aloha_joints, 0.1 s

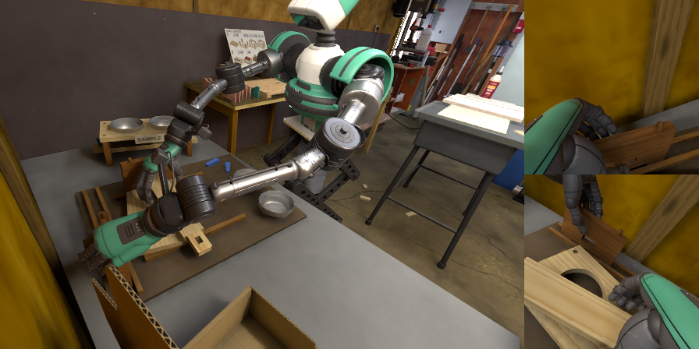R joints 83 -9 -84 46 53 -51 49, 623 180 64, -3 16 -99, 95 30 2, 70, tips 15 5 124, 21 89 126, 4 89 125, -12 89 121, -28 91 109. L joints 73 38 -56 39 95 -41 5, 742 340 86, 19 -54 -82, -97 -24 -7, 42, tips 15 -19 124, 21 -75 125, 4 -76 125, -12 -76 122, -27 -78 109. Torso joints 239. Base. Camera 680 763 502, -43 -72 -53, -89 45 11
[1.269, 0.660, -0.976, 0.673, 1.657, -0.708, 0.090, 0.43, 0.015, -0.019, 0.124, 0.021, -0.075, 0.125, 0.004, -0.076, 0.125, -0.012, -0.076, 0.122, -0.027, -0.078, 0.109, 1.441, -0.153, -1.472, 0.808, 0.932, -0.893, 0.850, 0.72, 0.015, 0.005, 0.124, 0.021, 0.089, 0.126, 0.004, 0.089, 0.125, -0.012, 0.089, 0.121, -0.028, 0.091, 0.109, 0.239, 0.000, 0.000, 0.000]

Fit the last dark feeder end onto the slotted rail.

[1.269, 0.661, -0.977, 0.674, 1.656, -0.709, 0.093, 0.32, 0.015, -0.025, 0.124, 0.021, -0.070, 0.125, 0.004, -0.070, 0.125, -0.012, -0.071, 0.122, -0.027, -0.073, 0.109, 1.442, -0.153, -1.472, 0.809, 0.931, -0.893, 0.851, 0.55, 0.015, 0.015, 0.124, 0.021, 0.080, 0.126, 0.004, 0.079, 0.125, -0.012, 0.078, 0.121, -0.028, 0.080, 0.109, 0.239, 0.000, 0.000, -0.001]
